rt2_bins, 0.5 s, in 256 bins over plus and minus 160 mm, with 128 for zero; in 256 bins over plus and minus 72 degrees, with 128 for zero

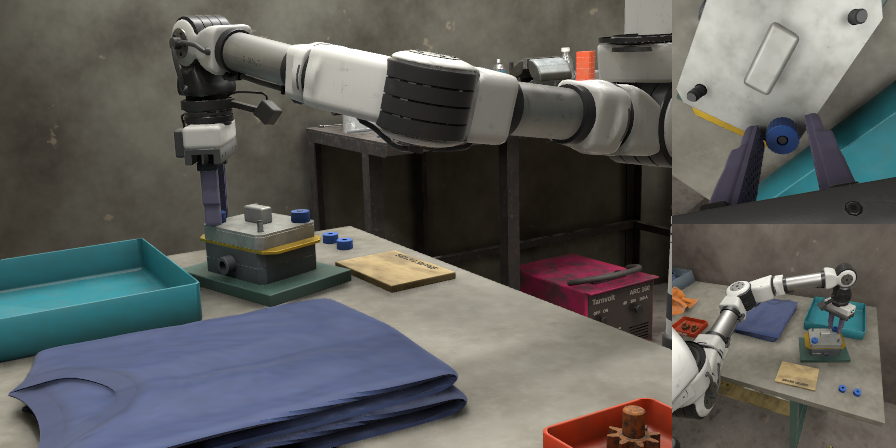R 795 -88 98, 1 0 -100, 13 99 0, 34. Base. Camera 697 1056 328, -5 -97 -22, -100 6 -6

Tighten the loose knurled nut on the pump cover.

0 128 128 128 128 129 201 175 128 128 128
